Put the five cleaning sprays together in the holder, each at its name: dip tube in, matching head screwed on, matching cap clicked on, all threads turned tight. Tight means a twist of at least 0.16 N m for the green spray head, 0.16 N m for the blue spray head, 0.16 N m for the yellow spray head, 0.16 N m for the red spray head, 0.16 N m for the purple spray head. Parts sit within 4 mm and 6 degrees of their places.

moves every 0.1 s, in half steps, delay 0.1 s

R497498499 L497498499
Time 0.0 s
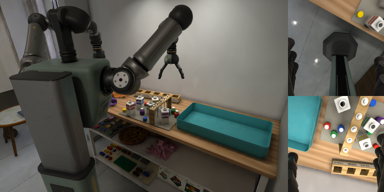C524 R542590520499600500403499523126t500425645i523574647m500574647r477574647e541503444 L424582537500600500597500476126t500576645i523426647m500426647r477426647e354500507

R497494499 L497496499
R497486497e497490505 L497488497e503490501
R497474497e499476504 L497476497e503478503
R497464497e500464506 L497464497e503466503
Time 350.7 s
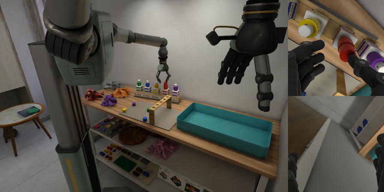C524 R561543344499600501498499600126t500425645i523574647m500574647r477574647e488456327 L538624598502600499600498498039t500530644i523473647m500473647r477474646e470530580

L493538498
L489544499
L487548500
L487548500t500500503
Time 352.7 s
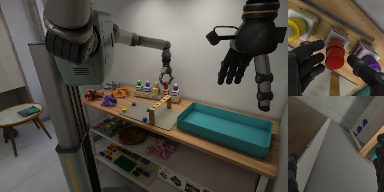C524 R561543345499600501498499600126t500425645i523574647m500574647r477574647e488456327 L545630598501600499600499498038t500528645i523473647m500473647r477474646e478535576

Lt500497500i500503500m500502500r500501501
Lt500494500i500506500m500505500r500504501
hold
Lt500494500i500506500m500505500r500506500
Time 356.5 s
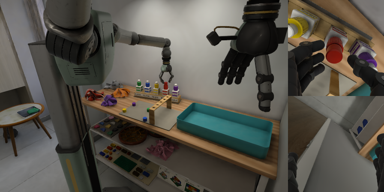C524 R561543345499600501498499600126t500425645i523574647m500574647r477574647e488456327 L544624598501600499600499497038t500529645i523473646m500473646r477474646e476533577

L465496501
L468504499
L480514498
L491522497
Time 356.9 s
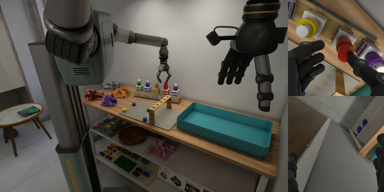C524 R561543345499600501498499600126t500425645i523574647m500574647r477574647e488456327 L538624598501600499600499498039t500529645i523473646m500473646r477474646e470531579

L494532495
L493540498
L489544499t500498501
L485548500t500499502
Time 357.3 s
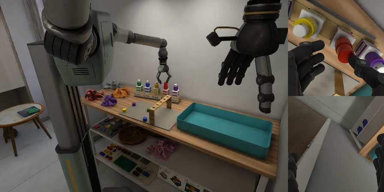C524 R561544343499600501498499600126t500425645i523574647m500574647r477574647e488456328 L539626598505600499600495498038t500529643i523473646m500473646r477474646e470531579

L484548501t500500503
L484546501t500500504i500500501
L484530501
L484514501
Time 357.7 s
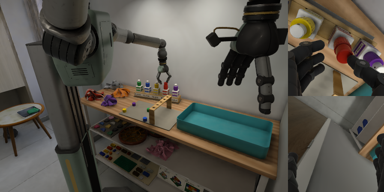C524 R561544343500600501498499600126t500425645i523574647m500574647r477574647e489456328 L540626597507600499600493498037t500528642i523473646m500473646r477474646e469531580

L485500500t500500504
L490490501
L504488499
L522492495
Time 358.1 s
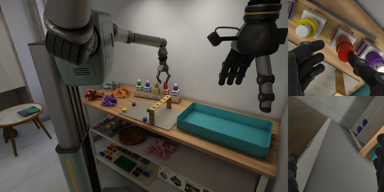C524 R562543345499600501498499600126t500425645i523574647m500574647r477574647e488456328 L538624598502600499600498498039t500529647i523473647m500473646r477474646e470531579

L530498495t500499500
L528504495t500500498
L516512497
L501520497
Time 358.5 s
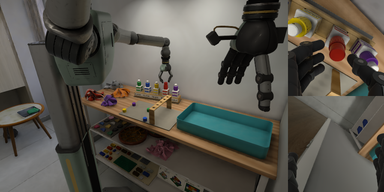C524 R561543345499600501498499600126t500425645i523574647m500574647r477574647e488456328 L544624598501600498600499498038t500528647i523473647m500473646r477474646e477533577

L495524497
L495522497
L496512499
L497502499
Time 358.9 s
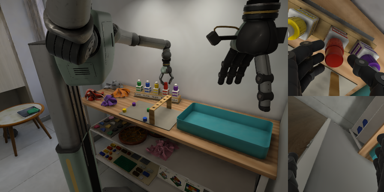C524 R561543345499600501498499600126t500425645i523574647m500574647r477574647e488456327 L544630598500600499600499498038t500529645i523473647m500473646r477474646e478536576

hold
Lt500497499i500502499m500501500r500501500
Lt500494499i500506499m500504500r500504500
Lt500494500i500505500
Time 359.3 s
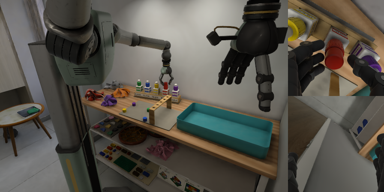C524 R561543345499600501498499600126t500425645i523574647m500574647r477574647e488456327 L545630598501600499600499498037t500528645i523473647m500473646r477474646e478536576

Li500504500m500504500r500504500
Lt500496500i500504500m500504500r500504500
Lt500497500i500504500m500504500r500504500
Lm500504500
